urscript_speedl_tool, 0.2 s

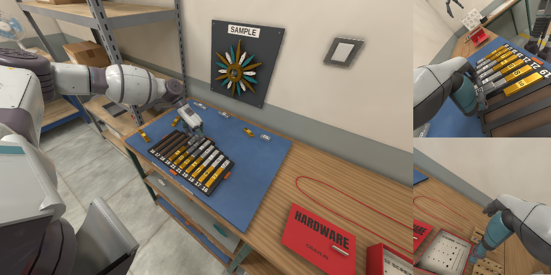R 606 299 11, 0 100 0, 63 0 78, 119, tips 21 -14 152, 30 130 154, 6 130 155. L -57 552 558, 10 99 -7, -80 12 59, 5, tips 24 -40 133, 27 -75 136, 9 -56 78. Base. Head 39 44. Camera 619, 0 70 72, 100 0 0

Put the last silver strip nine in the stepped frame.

speedl(in_tool([0.000, 0.000, 0.000, 0.00, 0.00, 0.00]), a=5) # right
rq_move(0) # right
set_thumb([0.000, 0.000, 0.000]) # right
set_index([0.000, 0.000, 0.000]) # right
set_middle([0.000, 0.000, 0.000]) # right
speedl(in_tool([0.030, 0.072, 0.040, 0.00, -0.01, -0.03]), a=5) # left
rq_move(255) # left
set_thumb([0.000, 0.000, 0.000]) # left
set_index([0.000, 0.000, 0.000]) # left
set_middle([0.000, 0.000, 0.000]) # left
set_base([0.000, 0.000, 0.00])
set_head([0.00, 0.00])
